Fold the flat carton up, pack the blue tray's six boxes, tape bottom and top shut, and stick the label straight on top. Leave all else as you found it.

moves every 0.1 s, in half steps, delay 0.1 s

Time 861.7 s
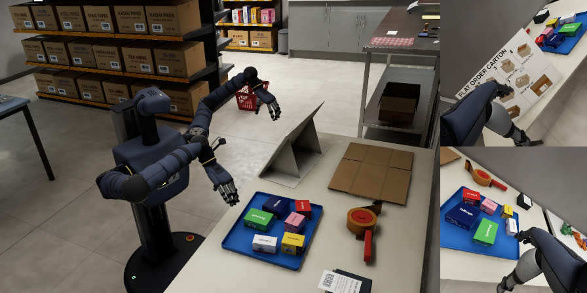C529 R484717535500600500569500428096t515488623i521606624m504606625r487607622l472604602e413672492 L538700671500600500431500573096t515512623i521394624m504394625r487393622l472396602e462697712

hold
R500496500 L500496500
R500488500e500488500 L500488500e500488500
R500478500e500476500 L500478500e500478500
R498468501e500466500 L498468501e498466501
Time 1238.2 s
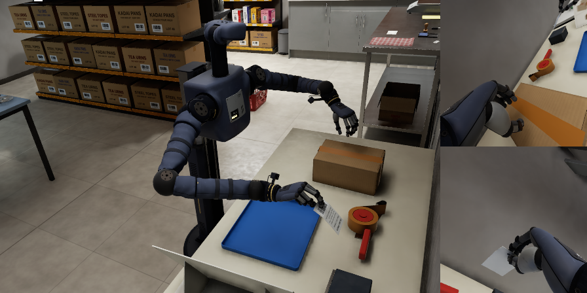C529 R564697492576550458543413474000t515543623i524554624m506554624r490543556l478542550e438681509 L620702612513597478462525589040t515481624i521427625m504426625r487427622l473425609e586682719

R553500611500502500500 L520504467507520502500t501485497i500507499m500503499
R552498609 L522502467509520501500t500498500i500501500m500502500
R553498611 L519502465509522501500t500493499i500504500m500504500
R553500611502502499500 L519504465507522502500t499506502i500498501m500500501
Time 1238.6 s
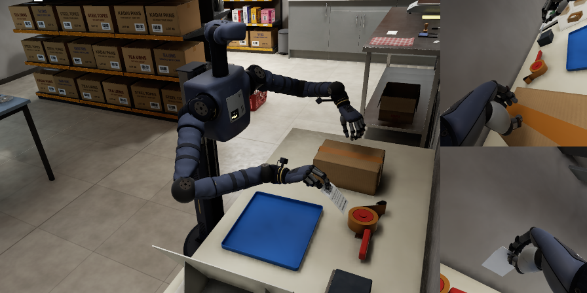C529 R575697516575550457542413474000t515543623i524554624m506554624r490543556l478542550e454693512 L625703604509598483476519595030t515474624i521430625m504429625r487427622l473426609e592685707

R551500611e591552535 L520504467507520502500t500504501
R551500611e593546541 L520504467507520502500m500499500
R553498611499502498500e595544551 L519502465506520500500t500502500
R552500609 L519504465506520500500
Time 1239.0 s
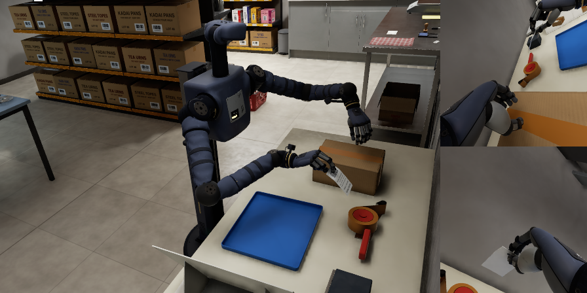C529 R587697540575550456541413472000t515543623i524554624m506554624r490543556l478542550e474704521 L629704597505599487491513599035t515478625i521429626m504428625r487427622l473426609e596685695

R551500611 L520504467507520502500
R551500611 L520504467509520501500
R551500611502502499500 L519502465509522501500
R551500611e586514584 L519504465507522502500
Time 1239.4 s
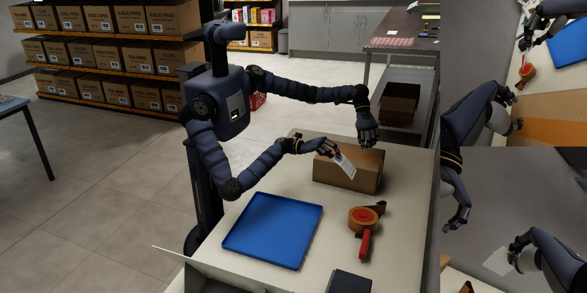C529 R598697564574550455541413471000t515543623i524554624m506554624r490543556l478542550e493711538 L633705590502600493507507599035t515478624i521429626m504428625r487427622l473426609e599683682

R551500611e580504586 L519504465506520500500
R550498609500502500500e577496589 L519504465508520499500
R551498611502502499500e586468578 L519502465509520501500
R548498602e589444559 L518502468507520502500
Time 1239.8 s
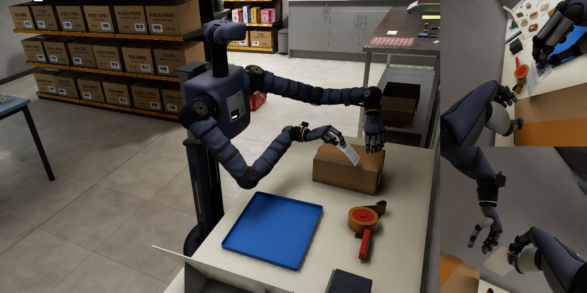C529 R609697588574550454540413470000t515543623i524554624m506554624r490543556l478542550e511709556 L637706583500600498523502597035t515478624i521429626m504428625r487427622l473426609e601679667

R529498562e557456535 L511502479
R509500520
L498498501
R497498499500500500500
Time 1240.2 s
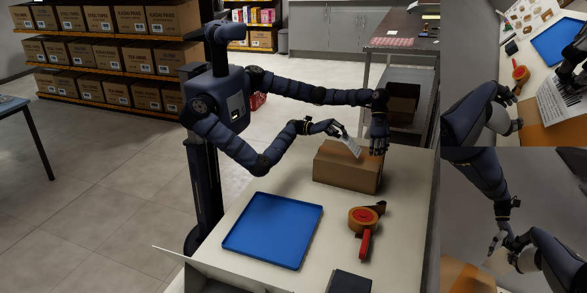C529 R613697596574550454540413470000t515543623i524554624m506554624r490543556l478542550e519703561 L639707580500600500528500596035t515478624i521429626m504428625r487427622l473426609e602676662

Rt501509497
hold
hold
R501516497
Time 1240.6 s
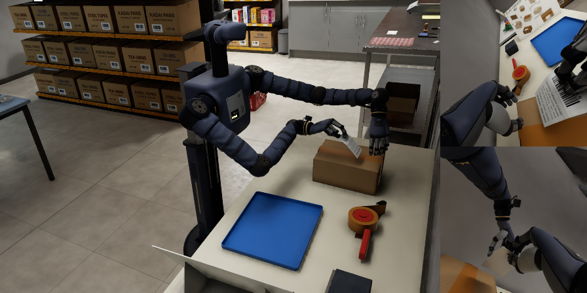C529 R613697596574550454540413470000t515543623i524554624m506554624r490543556l478542550e519703561 L639707580500600500527500596035t515478624i521429626m504428625r487427622l473426609e602676662

R502530495498500501500
R504538494
R505536496498500501500
R503530497
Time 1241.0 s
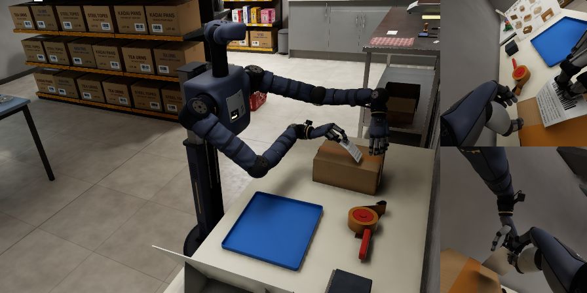C529 R614704595573550454540413471000t515543623i524554624m506554624r490543556l478542550e517705562 L639707580500600500527500596035t515478624i521429626m504428625r487427622l473426609e602676662

R500522500 L496502501
R493522505e498504501 L484510508
R486524509501500502500 L470520517500502500500
R484524510 L464524524
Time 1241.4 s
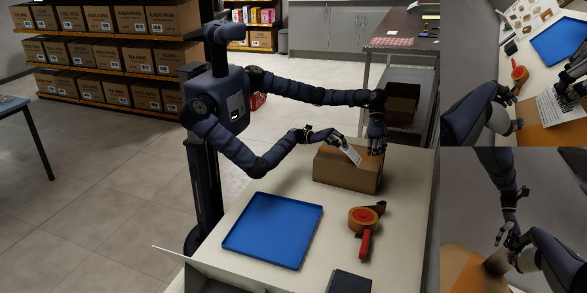C529 R612709596573550454541413471000t515543623i524554624m506554624r490543556l478542550e516707562 L636709582500600500528500596035t515478624i521429626m504428625r487427622l473426609e601679666

R484526510 L464526524
R488524507 L466530519
R489522504 L470534517
R492518503 L478534514
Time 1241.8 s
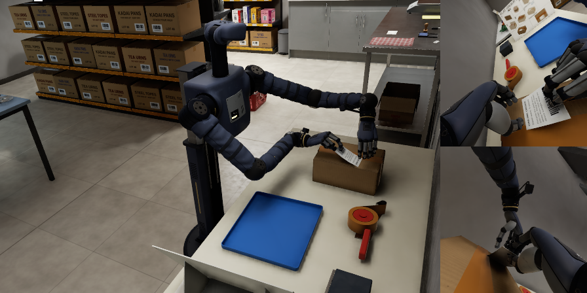C529 R610714598573550454541414471000t515543623i524554624m506554624r490543556l478542550e514709563 L628715586500600500528500596035t515478624i521429626m504428625r487427622l473426609e599685674

R494512502 L483530511
L488526507
R498502501 L492524503
L498514501
